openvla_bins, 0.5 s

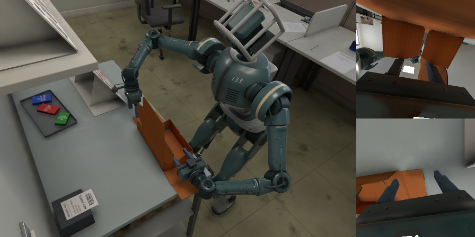R -229 -40 1350, -1 84 54, -49 -48 73, 90. L 3 156 1143, -52 -57 64, -86 32 -41, 54. Base. Camera 983, 7 -72 -70

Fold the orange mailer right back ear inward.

123 157 105 123 128 128 209 128 128 128 128 128 128 128 128 128 128
